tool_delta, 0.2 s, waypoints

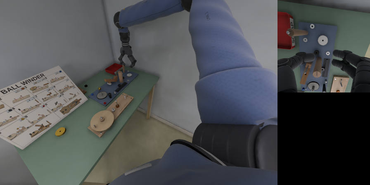R -107 438 795, 0 100 -2, 88 0 -47, 48, tips 0 -36 158, 15 35 160, -15 35 160. Base. Camera 577, 0 70 71, 100 0 0

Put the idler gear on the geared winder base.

R526493538500502504500t500500501i500500500m500500500
